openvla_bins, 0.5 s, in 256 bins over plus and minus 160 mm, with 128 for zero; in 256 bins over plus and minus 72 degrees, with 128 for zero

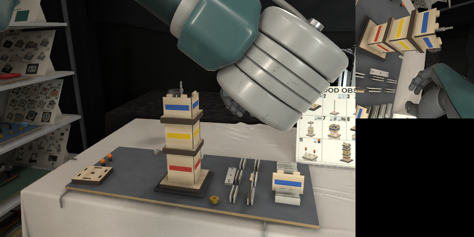R 183 -18 780, 52 66 55, -64 -13 76, 20, tips 15 29 124, 23 65 125, 7 64 126, -10 40 66, -21 39 60. Base. Camera 498, -5 -96 -29

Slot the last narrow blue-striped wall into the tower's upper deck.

143 196 144 123 93 125 53 128 128 128 128 128 128 128 128 128 128 128 128 128 128 128 128 128 128
